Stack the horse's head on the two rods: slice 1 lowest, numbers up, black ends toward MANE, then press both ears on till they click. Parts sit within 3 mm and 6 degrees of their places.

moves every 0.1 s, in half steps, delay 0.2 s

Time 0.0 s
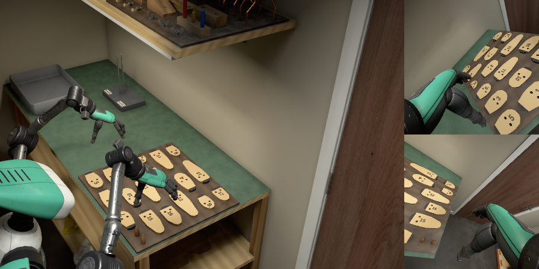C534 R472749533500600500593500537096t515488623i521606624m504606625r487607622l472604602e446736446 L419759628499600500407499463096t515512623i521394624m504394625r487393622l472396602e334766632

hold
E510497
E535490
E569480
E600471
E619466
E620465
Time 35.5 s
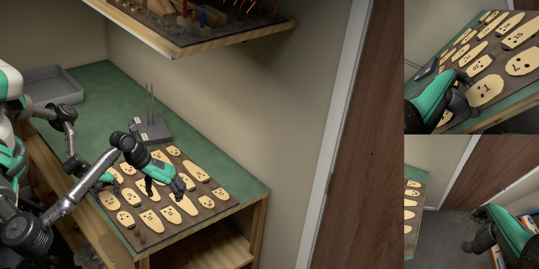C534 R482724510500600500600500505061t515509624i521585626m504585625r488586622l472588609e402714455 L419805595501600501418502442050t515489625i524423625m506425626r490460566l479461559e368757660

L500448500r500500497l501499497
L500458500r500500497
L499478499r500500497l500500498
L499494499r500499497l500500498
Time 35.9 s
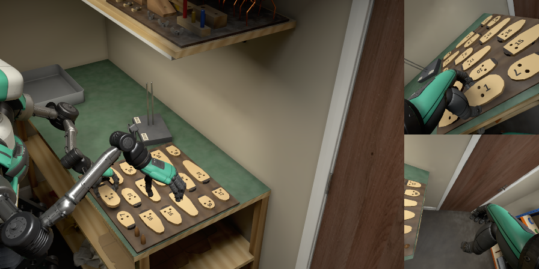C534 R482724510500600500600500505061t515509624i521585626m504585625r488586622l472588609e402714455 L419798595501600501418502442048t515488624i524424625m507426625r490460562l479460556e369755661

hold
Lr500499498l500499498
hold
Le483526494
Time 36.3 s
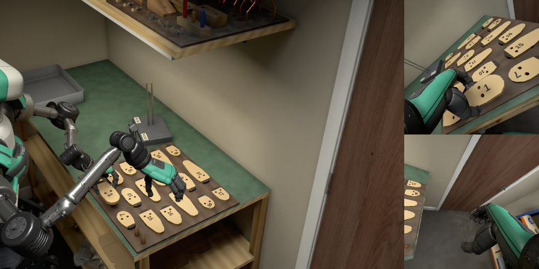C534 R482724510500600500600500505061t515509624i521585626m504585625r488586622l472588609e402714455 L419795595501600501418502442048t515488624i524424625m507426625r490459558l479460553e370755661

Lt502481498r500499499l500499499e471546486
Le466554480
Le466550477
Lm499509498r499499499e464548476
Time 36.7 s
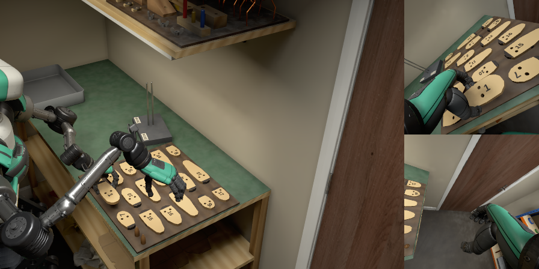C534 R482724510500600500600500505061t515509624i521585626m504585625r488586622l472588609e402714455 L419795595501600501418501442048t515488624i524424625m507426625r490459557l478459552e367759659

L500500503e474534480
hold
hold
hold
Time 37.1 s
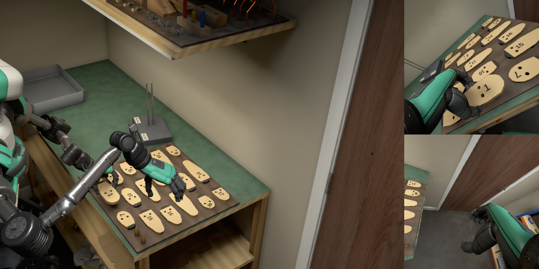C534 R482724510500600500600500505061t515509624i521585626m504585625r488586622l472588609e402714455 L419795595501600501418501442048t515488624i524424625m506427625r490458556l478458551e361769654

hold
L501484516
L504470537500502500500
L507458564500504500500
L509454587500506500500
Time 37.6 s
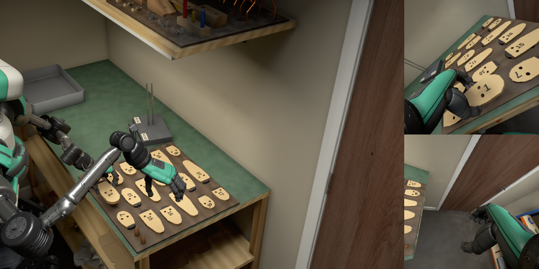C534 R482724510500600500600500505061t515509624i521585626m504585625r488586622l472588609e402714455 L419794596501600501418502442048t516488624i524424625m506427625r490458556l478458551e360769655

L509452600500506500500
L511452604500506500500e452448576
L511452604500506500500e448442571
L512452605501506499500e443440565
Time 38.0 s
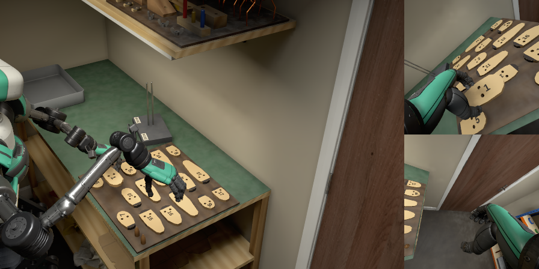C534 R482724510500600500600500505061t515509624i521585626m504585625r488586622l472588609e402714455 L421785613501600501416501445048t516488624i524424625m506427625r490458556l478458551e354762667

L512452605501506499500
L512454605500506500500
L511454604500506500500
L511454604500506500500t500480498r500499500
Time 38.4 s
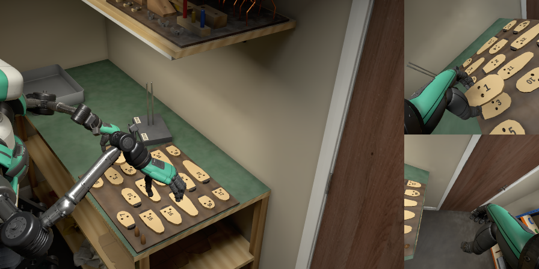C534 R482724510500600500600500505061t515509624i521585626m504585625r488586622l472588609e402714455 L423775635501600501414502449048t516488624i524424625m506427625r490458556l478458551e342750680

L511452604501506499500
L512452605501506499500
L512454605500506500500
L511454604500506500500
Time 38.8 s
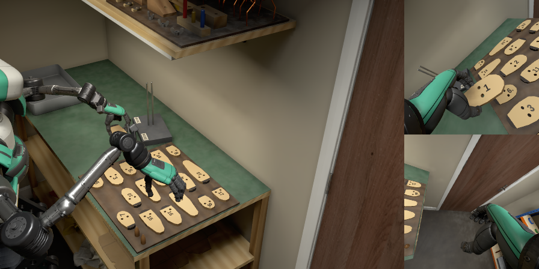C534 R482724510500600500600500505061t515509624i521585626m504585625r488586622l472588609e402714455 L425766657501600501412502453048t515488625i524424625m506427625r490457556l478458551e330738687

L511454604500506500500
L512452605501506499500
L512452605501506499500
L511454604500506500500
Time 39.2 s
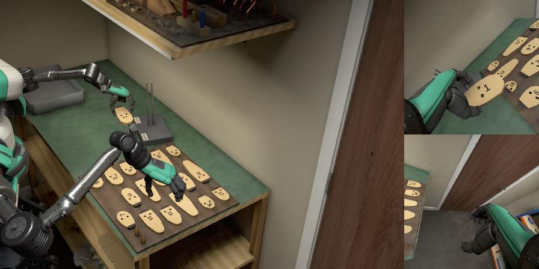C534 R482724510500600500600500505061t515509624i521585626m504585625r488586622l472588609e402714455 L427756678501600500409501458048t515488625i524424625m506427625r490457556l478458551e324729690

L511456604500506500500
L511456604501506499500
L511456604501506499500
L509460600
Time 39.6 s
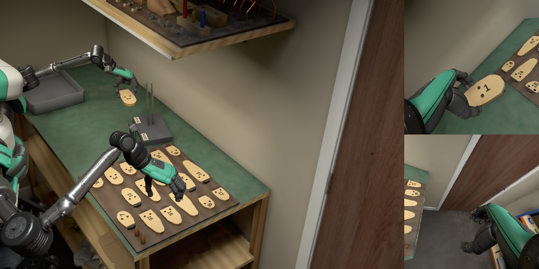C534 R482724510500600500600500505061t515509624i521585626m504585625r488586622l472588609e402714455 L429747700502600500408501462048t515488625i524424625m506427625r490457556l478458551e326728690

L509472581501504501500
L506482560
L504494537503502500500
L502500523
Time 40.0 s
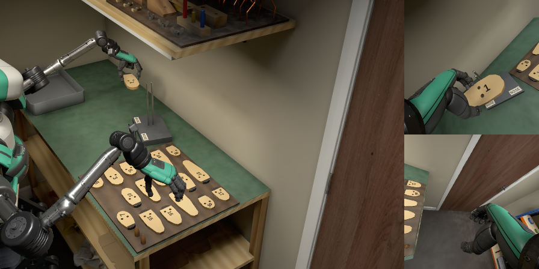C534 R482724510500600500600500505061t515509624i521585626m504585625r488586622l472588609e402714455 L431739721502600499406502465048t515488625i524424625m506427625r490457556l478458551e336728689

L501502510t502481497
hold
hold
hold
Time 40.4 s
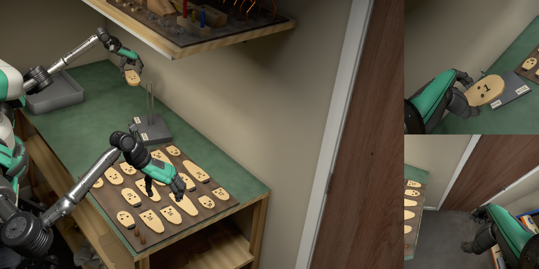C534 R482724510500600500600500505061t515509624i521585626m504585625r488586622l472588609e402714455 L431738727502600500406502466048t515488625i524424625m506427625r490457556l478458551e339728688

hold
L520502501500502500500
L540504502
L559506500
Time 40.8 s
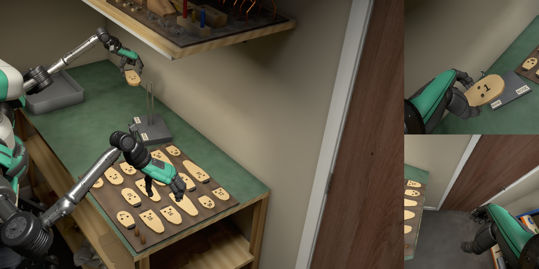C534 R482724510500600500600500505061t515509624i521585626m504585625r488586622l472588609e402714455 L432738727502600501406502466048t515488624i524424625m506427625r490457556l478458551e339728688

L566506502500502500500
L565506500
L555506501
L535508500
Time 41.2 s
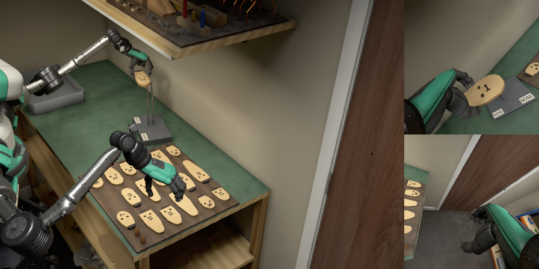C534 R482724510500600500600500505061t515509624i521585626m504585625r488586622l472588609e402714455 L444740727501600500405501468048t515488624i524424625m506427625r490457556l478458551e351727685

L514512501
L501516501
L499518501
L500512500
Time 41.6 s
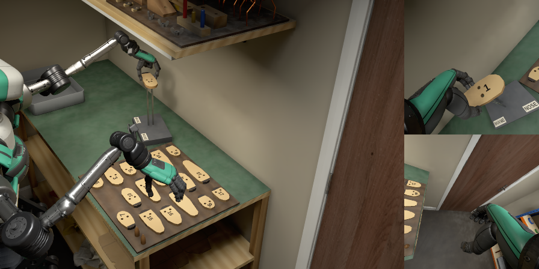C534 R482724510500600500600500505061t515509624i521585626m504585625r488586622l472588609e402714455 L450742727502600500405502468048t515488624i524424625m506427625r490457556l478458551e359725682

hold
hold
hold
hold
hold
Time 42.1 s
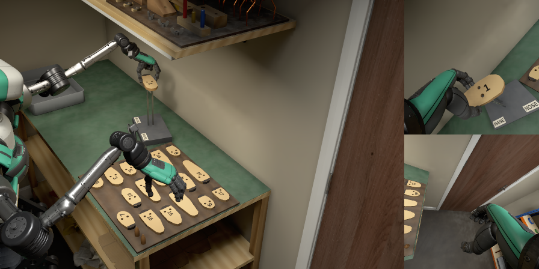C534 R482724510500600500600500505061t515509624i521585626m504585625r488586622l472588609e402714455 L450745727502600500405502468048t515488624i524424625m506427625r490457556l478458551e359726682

L500502500
L500518500
L500540500
L500566500
L500584500500502500500
L500594500
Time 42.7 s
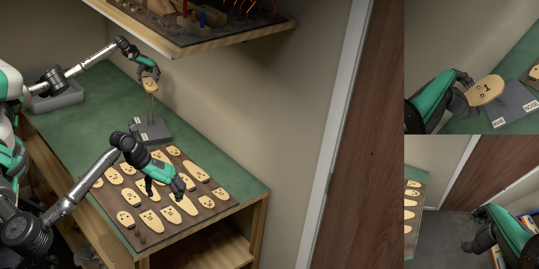C534 R482724510500600500600500505061t515509624i521585626m504585625r488586622l472588609e402714455 L450749727502600501405502468048t515488624i524424625m506427625r490457556l478458551e358728682

L500596500
L500596500
L499594499
L499594499
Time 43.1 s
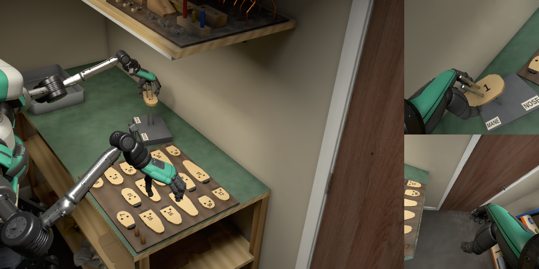C534 R482724510500600500600500505061t515509624i521585626m504585625r488586622l472588609e402714455 L450767728502600500405502469048t515488624i524424625m506427625r490457556l478458551e354736681

L500594500
L501584499
L501568499500500500500
L499550499
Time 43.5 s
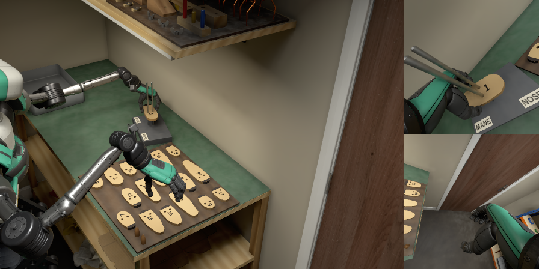C534 R482724510500600500600500505061t515509624i521585626m504585625r488586622l472588609e402714455 L450787728502600500405502469048t515488624i524424625m506427625r490457556l478458551e354743679

L500536500
L500518500
hold
hold
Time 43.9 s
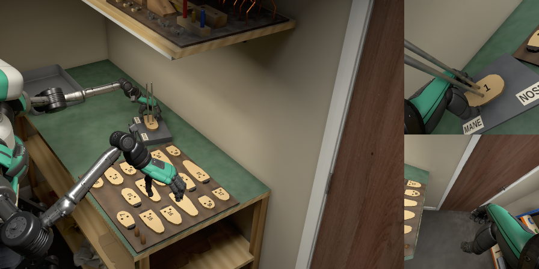C534 R482724510500600500600500505061t515509624i521585626m504585625r488586622l472588609e402714455 L450799727502600500405502469048t515488624i524424625m506427625r490457556l478458551e355747677

hold
L500502500t500490500i500505500m500505499
Lt500501500i500501500m500501500
Li500499500m500499500
Lt500501500i500498500m500498500
Lt500502500i500498500m500498500
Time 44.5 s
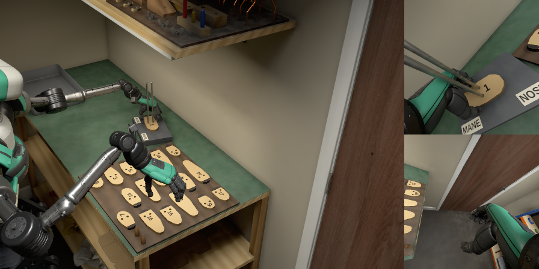C534 R482724510500600500600500505061t515509624i521585626m504585625r488586622l472588609e402714455 L450800727502600500405502469050t515490624i524423625m506426626r490457556l478458551e356747677

L499498501t500503500i500497500m500497500
L494482505t500509500i500492500m500488500r500502503l501502502
L485464511500498500500t500511500i500488500m500485500r500503504l500501503
L455454513500496500500t500505500r500502506l500502506
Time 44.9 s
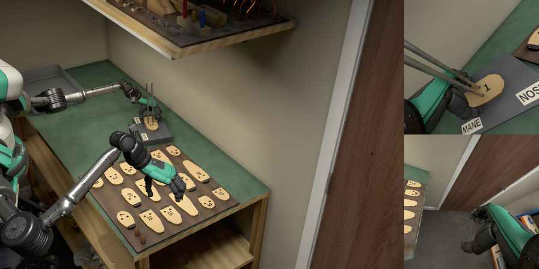C534 R482724510500600500600500505061t515509624i521585626m504585625r488586622l472588609e402714455 L450800728501600500405501469056t515492624i524420625m506422626r490457556l478458551e356747677

L425456509500494500500t500500499
L404466490500492500500t500498500l500500503
L404478463500492500500r500500502l501500502
L424490428500492500500r500500502
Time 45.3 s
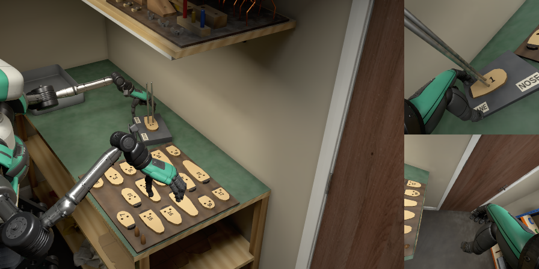C534 R482724510500600500600500505061t515509624i521585626m504585625r488586622l472588609e402714455 L439791729502600500406502466075t515498624i524409625m506409626r490460562l478461557e345746681

L453498400497492500500r500500502e413452520
L480504386497494500500r500500502l500500501
L501508383499494501500
L517508385499492501500
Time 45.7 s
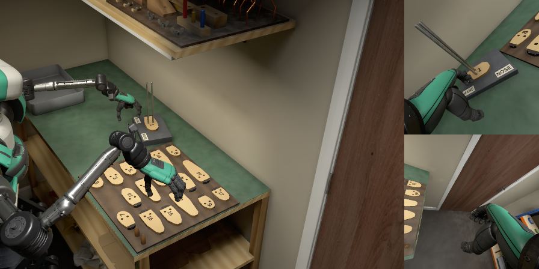C534 R482724510500600500600500505061t515509624i521585626m504585625r488586622l472588609e402714455 L426789713502600501408502460074t515498624i524409625m506409626r490460565l479461559e321740687

L525506388497492500500
L534504391497492500500
L542504392499492501500
L549502393500494500500
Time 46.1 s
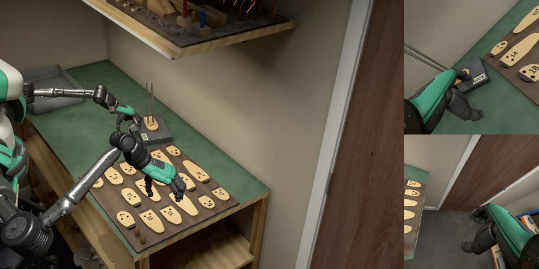C534 R482724510500600500600500505061t515509624i521585626m504585625r488586622l472588609e402714455 L430791690502600500411502455074t515498624i524409625m506409626r490460566l478461559e321743686

L552502396500494500500
L554502399500494500500
L557502399500492500500
L559504401500492500500
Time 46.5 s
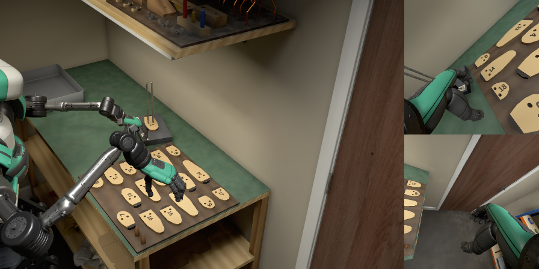C534 R482724510500600500600500505061t515509624i521585626m504585625r488586622l472588609e402714455 L440791668501600500413501450074t515498624i524409625m506409626r490460566l478461559e334755679

L559506401500494500500
L558508404500494500500e578514440
L555510409500494500500
L546512429500494500500
